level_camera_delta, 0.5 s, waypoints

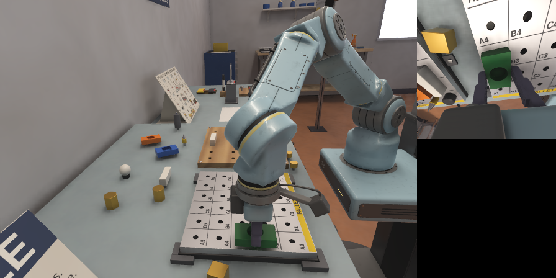R 67 325 337, 0 100 0, 10 0 100, 39. Base. Camera 359, -2 38 92, 100 5 0

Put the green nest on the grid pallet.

R500502500500501500515 B500500500
